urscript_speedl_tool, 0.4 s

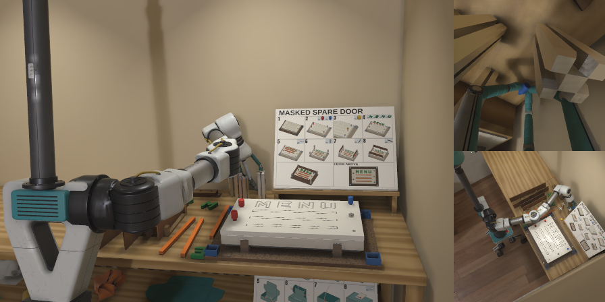R 89 581 1679, 35 92 16, 4 -19 98, 9, tips 0 -24 199, 4 1 200, -4 1 200. Base. Camera 609, -2 25 97, 100 6 0

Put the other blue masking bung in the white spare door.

speedl(in_tool([-0.006, 0.017, -0.036, -0.05, 0.04, 0.05]), a=5)
rq_move(238)
set_thumb([0.000, 0.000, 0.000])
set_index([0.000, 0.000, 0.000])
set_middle([0.000, 0.000, 0.000])
set_base([0.000, 0.000, 0.000])
